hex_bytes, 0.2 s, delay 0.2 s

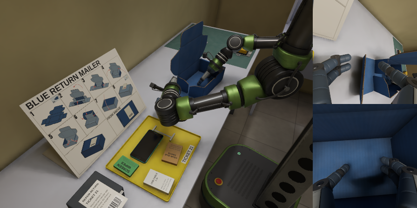R 261 644 941, -31 90 30, 61 -5 79, 72, tips 0 -45 145, 12 44 146, -12 44 146. L 42 574 724, -14 61 78, 46 -66 60, 59, tips 0 38 137, 12 -38 139, -12 -38 139. Base. Camera 667, 1 66 75, 100 -1 0

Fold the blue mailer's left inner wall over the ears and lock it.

80080080080080080065F800800800800800800800800800800800800800800800870800800800800800800800800800800800800
